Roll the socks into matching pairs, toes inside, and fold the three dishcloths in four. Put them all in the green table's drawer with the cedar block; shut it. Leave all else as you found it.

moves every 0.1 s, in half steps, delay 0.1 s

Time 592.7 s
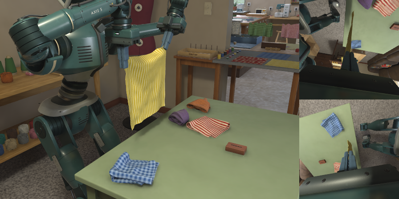C521 R477562488500600500416500555002e422527441 L514555541469582452582498443002e530543635

R457516526506500508500 L458516528506500508500
R454518528506500508500 L455518530506502508500
R455522527506500508500 L455520530506502508500
R458526528507500510500 L458524528506500508500
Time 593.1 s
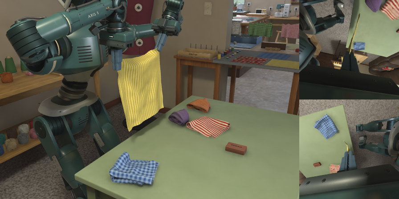C521 R468565493494600503416493555002e420529439 L505558546464582455582505443002e528544640

R463536524507500510500 L463536524507500510500
R467546522507500510500 L467546522508500512500
R472556519508500512500e494524492 L470556520508500512500
R473562518508500512500 L472562519507500510500
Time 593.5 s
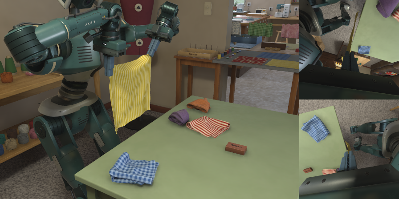C521 R461574498488599508417485554002e419533438 L497566551458581459581513443002e525548645

R480556513508500512500 L479556516507502510500
R487542509508500509500 L488542510507500510500
R502526499 L502526499504500507500
R517514489501500502500 L515514490
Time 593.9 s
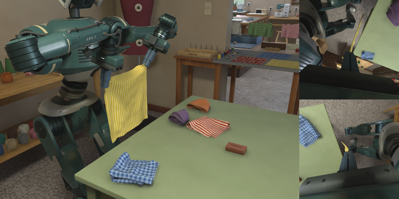C521 R457584501480597513419476553002e418539437 L494577554452580463580522444002e524551647

R533506478 L533508478
R547504469 L547506469
R557504463 L557504463
R560504460 L560504460
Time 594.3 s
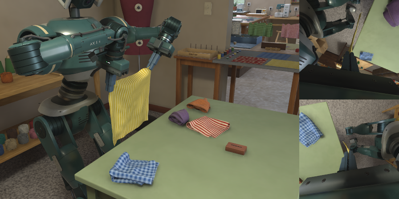C521 R465586495480597513419476553002e421541437 L501578549452580463580522444002e527552641

R560506460e519500507 L560506460
R555508464e520496508 L555510464
R553514468 L550516467
R550522470500500500500 L545522470501500502500
